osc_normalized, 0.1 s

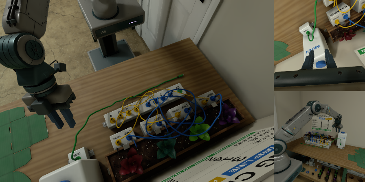R 713 -335 270, 53 -7 -84, 39 90 17, 28. Camera 891 -186 714, -37 18 -91, 43 90 0

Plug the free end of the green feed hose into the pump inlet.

[-0.038, 0.170, -0.031, 0.083, 0.072, -0.076, 0.48]
